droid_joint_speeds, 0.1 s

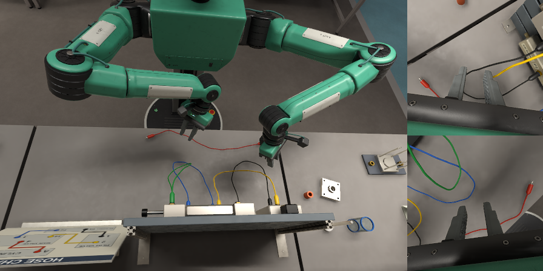R joints 109 13 -104 121 -95 93 -37, 454 -25 177, 36 -26 -90, -60 -80 -1, 28. L joints 117 49 -117 119 -101 87 -63, 555 289 188, 27 32 -91, 76 -66 0, 28. Torso joints 588. Base. Camera 828 -72 939, -44 13 -89, 3 99 13

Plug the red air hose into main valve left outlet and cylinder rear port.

[-0.08, 0.11, -0.09, 0.23, 0.04, 0.05, 0.52, 0.75, -0.10, 0.03, -0.03, 0.17, 0.06, 0.20, 0.85, 0.75, 0.000, 0.000, 0.000, 0.00]
